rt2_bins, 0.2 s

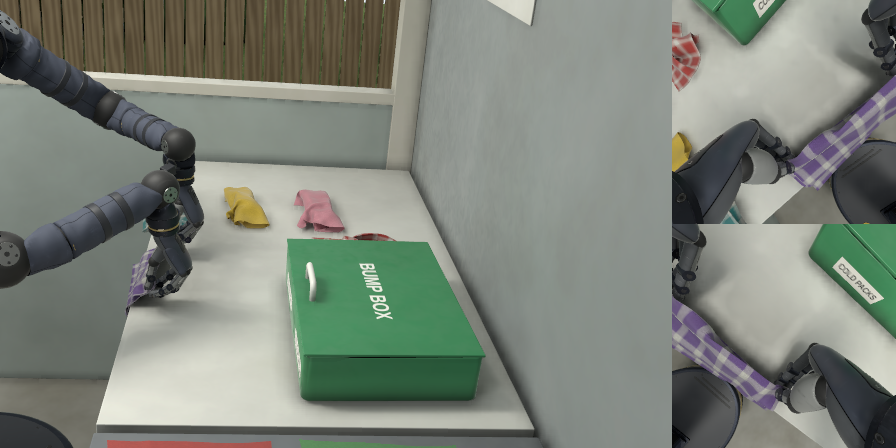R 471 -70 40, -53 -3 -85, 83 17 -53, 0, tips 12 39 124, 21 51 126, 4 52 126, -13 47 121, -27 49 109. L 461 146 41, -53 -3 -85, -84 9 53, 0, tips 16 -40 126, 23 -55 127, 4 -51 126, -13 -47 121, -28 -49 109. Base. Camera 773 -1542 832, 3 92 -39, 100 0 8

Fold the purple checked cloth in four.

0 140 129 123 128 142 128 255 128 128 128 128 128 128 128 128 128 128 128 128 128 128 128 140 128 124 128 141 128 255 128 128 128 128 128 128 128 128 128 128 128 128 128 128 128 128 128 128
